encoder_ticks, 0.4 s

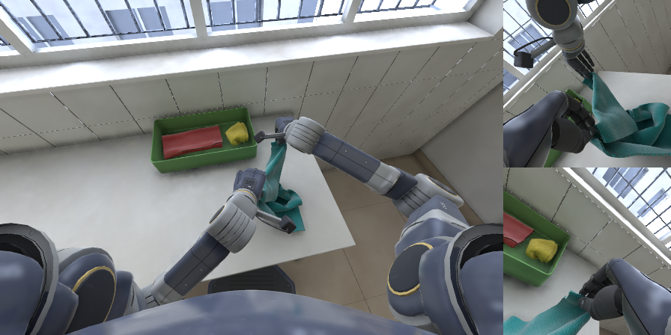R joints 40 57 -86 105 20 -75 58, 533 -98 976, 16 1 -99, 98 8 16, 0, tips 15 40 124, 20 54 126, 3 52 126, -13 47 121, -28 49 109. L joints 3 -4 -60 127 -35 -82 32, 342 -18 976, 25 -6 -97, -94 23 -25, 0, tips 16 -44 122, 22 -59 126, 4 -55 124, -12 -51 122, -27 -53 109. Torso joints 638. Base. Head 0 58. Camera 102 -1 1485, 53 0 -85, 0 -100 0
2504,2696,1067,3245,2275,1195,2703,0,15,40,124,20,54,126,3,52,126,-13,47,121,-28,49,109,2084,2003,1364,3493,1646,1112,2416,0,16,-44,122,22,-59,126,4,-55,124,-12,-51,122,-27,-53,109,638,0,0,2048,2048,2707

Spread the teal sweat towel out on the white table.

2586,2729,1070,3326,2324,1238,2634,0,19,71,109,20,32,116,5,41,120,-13,47,122,-28,49,109,2100,1922,1435,3621,1671,1131,2268,0,19,-69,109,20,-40,118,4,-48,121,-12,-51,122,-27,-53,109,638,0,0,2048,2049,2707
